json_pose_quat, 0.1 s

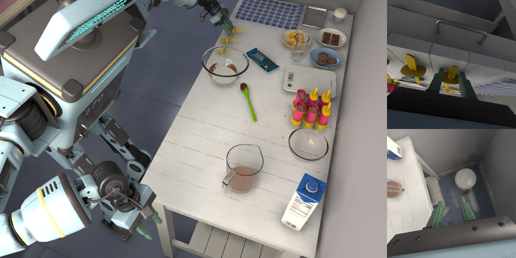R 471 -295 200, 43 1 -90, 1 -100 -1, 36. L 230 824 16, 67 9 -74, -12 99 1, 36. Base. Camera 723 -535 1057, -28 54 -79, 89 46 -1
{"right": {"position": [0.471, -0.295, 0.200], "rotation": [0.006, -0.976, -0.004, -0.219], "gripper": 0.036}, "left": {"position": [0.230, 0.824, 0.016], "rotation": [0.363, -0.054, 0.930, 0.027], "gripper": 0.036}, "base": [0.000, 0.000, 0.000]}

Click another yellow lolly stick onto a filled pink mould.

{"right": {"position": [0.471, -0.294, 0.200]}, "left": {"position": [0.231, 0.824, 0.013], "rotation": [0.360, -0.054, 0.931, 0.027]}}
